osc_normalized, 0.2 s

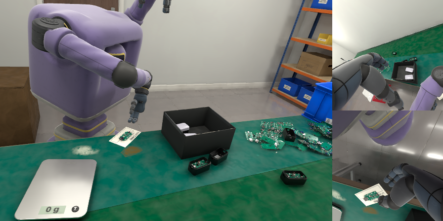R 359 -97 37, 27 -93 -24, -5 24 -97, 36, tips 17 15 105, 26 66 106, 7 66 106. L 407 -75 492, 0 0 -100, -100 0 0, 83, tips 17 11 104, 26 -92 107, 7 -92 107. Camera 795 -853 533, -31 83 -46, 91 40 12

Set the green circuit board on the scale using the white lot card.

[0.002, -0.005, -0.092, -0.196, -0.048, 0.072, 0.13, 0.000, 0.000, 0.000, 0.000, 0.000, 0.000, 0.000, 0.000, 0.000, 0.000, 0.000, 0.000, 0.000, 0.000, 0.000, -1.00, 0.000, 0.000, 0.000, 0.000, 0.000, 0.000, 0.000, 0.000, 0.000]
